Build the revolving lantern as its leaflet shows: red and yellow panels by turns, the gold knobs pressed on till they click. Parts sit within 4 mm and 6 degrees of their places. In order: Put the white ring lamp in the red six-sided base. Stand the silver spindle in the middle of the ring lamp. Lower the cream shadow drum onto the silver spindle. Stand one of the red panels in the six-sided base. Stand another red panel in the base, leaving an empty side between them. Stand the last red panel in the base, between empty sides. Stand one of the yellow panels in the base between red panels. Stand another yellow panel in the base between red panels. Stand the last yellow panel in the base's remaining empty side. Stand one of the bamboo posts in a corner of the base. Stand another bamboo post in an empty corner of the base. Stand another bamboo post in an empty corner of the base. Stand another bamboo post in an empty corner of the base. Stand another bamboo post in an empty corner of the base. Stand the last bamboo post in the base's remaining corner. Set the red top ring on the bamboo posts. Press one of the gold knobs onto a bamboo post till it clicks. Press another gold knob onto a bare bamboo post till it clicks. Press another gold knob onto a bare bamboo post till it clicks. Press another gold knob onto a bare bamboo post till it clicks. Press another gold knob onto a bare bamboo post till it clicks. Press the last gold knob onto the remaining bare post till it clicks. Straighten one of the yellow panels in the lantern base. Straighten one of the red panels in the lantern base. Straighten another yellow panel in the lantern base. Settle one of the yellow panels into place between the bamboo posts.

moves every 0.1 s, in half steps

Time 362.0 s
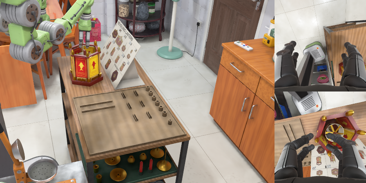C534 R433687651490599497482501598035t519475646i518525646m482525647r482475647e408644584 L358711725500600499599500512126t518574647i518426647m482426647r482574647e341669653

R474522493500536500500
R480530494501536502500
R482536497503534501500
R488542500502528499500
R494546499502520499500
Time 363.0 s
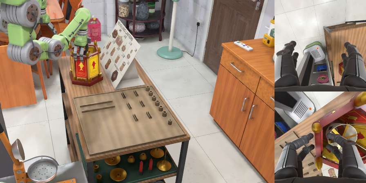C534 R428710651490599502518500598035t519475646i518525646m482525647r482475647e405661579 L358711725500600500599500512126t518574647i518426647m482426647r482574647e341669653

R500506496
R500500496500502500500
hold
hold
Rt500502500i500498500m500497500r500503500
Rt500504500i500496500m500495500r500505500
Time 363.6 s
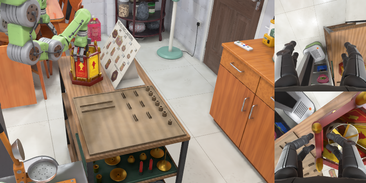C534 R428710650490599502519500598034t519475646i518525646m482525647r482475646e405662579 L358711725500600500599500512126t518574647i518426647m482426647r482574647e341669653

R499498498m500495500
Rt500504500i500496500m500495500r500505500
Rt500504500i500496500m500495500r500505500
Rt500504500i500496500m500495500r500505500
Rt500504500i500496500m500495500r500505500
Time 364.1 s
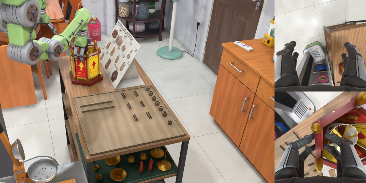C534 R428710651490599502519500598020t519482646i518518646m482516647r482483647e405662579 L358711725500600500599500512126t518574647i518426647m482426647r482574647e341669653

Rt500504500i500496500m500495500r500505500
Rt500504500i500496500m500495500r500505500
Rt500504500i500496500m500495500r500505500
Rt500504500i500496500m500495500r500505500
Rt500504500i500496500m500495500r500505500
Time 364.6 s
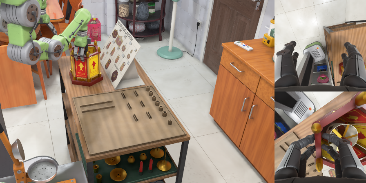C534 R428710651490599502519500598009t519488646i518513646m482510647r482490647e405662579 L358711725500600500599500512126t518574647i518426647m482426647r482574647e341669653

Rt500504501i500496501m500495500r500505500
Rt500504500i500496500m500500499r500500499
Ri500495500m500500499r500500499
Rt500499500i500497500
Rt500504499i500495498m500492498r500508498
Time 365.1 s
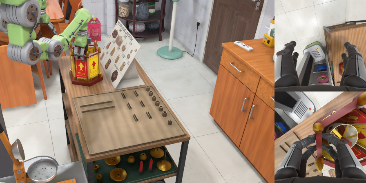C534 R428710651490599502519500598003t519490647i518509647m482510647r482490647e405662579 L358711725500600500599500512126t518574647i518426647m482426647r482574647e341669653

Rt500508496i500491495m500487495r500513495
Rt500511495i500487493m500484493r500516493
hold
Rr500514494
R499498494
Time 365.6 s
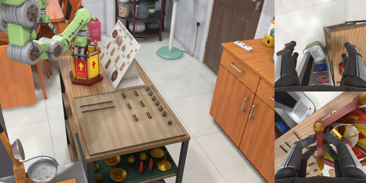C534 R428710651490599502519500598000t519492646i518509646m482508647r482492646e405662579 L358711725500600500599500512126t518574647i518426647m482426647r482574647e341669653

R498496489
hold
R499496494
R500496496
R500498496
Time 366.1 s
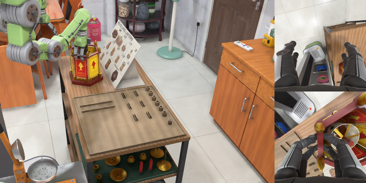C534 R428709649490599502519500598000t519492646i518508646m482508647r482492647e404662578 L358711725500600500599500512126t518574647i518426647m482426647r482574647e341669653

hold
hold
R499498498500506500500
R498498497500516500500
R498502497500522500500
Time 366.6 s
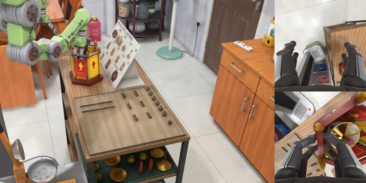C534 R428710649490599503526500597000t519492647i518508646m482509647r482493646e404662578 L358711725500600500599500512126t518574647i518426647m482426647r482574647e341669653

R500504496500524500500
R500504496500516500500i500490496r500511495
R500504496500508500500
Ri500492496r500509496
hold
Rt500509497i500494497m500486495r500506497
